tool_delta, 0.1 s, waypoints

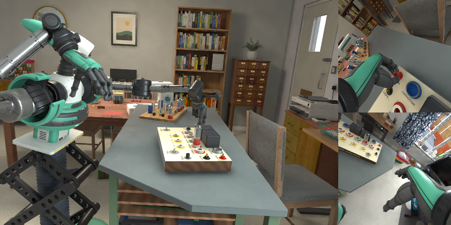R -232 144 753, 1 100 0, 99 -1 -15, 96, tips 15 -12 123, 21 106 124, 4 106 125, -13 107 122, -28 104 102. L 181 357 1223, 0 100 -1, -34 -1 -94, 11, tips 16 -34 124, 23 -59 125, 6 -60 126, -9 -40 63, -21 -39 57. Base. Camera 433, 1 24 97, 100 -5 0

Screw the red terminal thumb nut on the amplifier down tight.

R501500499501500500500 L501499500499500555489t500487496i499506498m500509496r500500496l501499497 B500500500
